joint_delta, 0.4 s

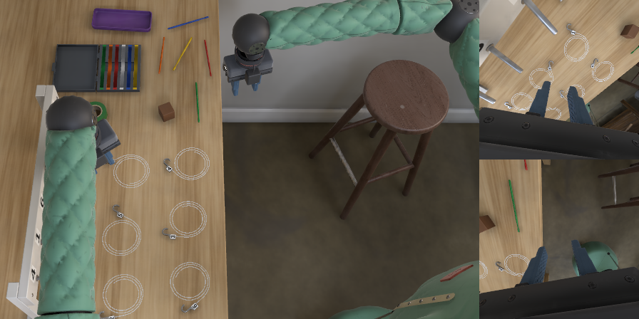R joints 99 26 -92 92 98 -92 87, 812 -6 938, -1 0 -100, -35 -93 1, 42. L joints 114 58 -102 93 108 -93 30, 802 411 1029, 0 -12 -99, -9 -99 12, 30. Torso joints 504. Camera 251 584 2127, 31 -34 -89, -63 -77 7

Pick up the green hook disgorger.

R472409475365477532555500 L489478504485528532483500 T499
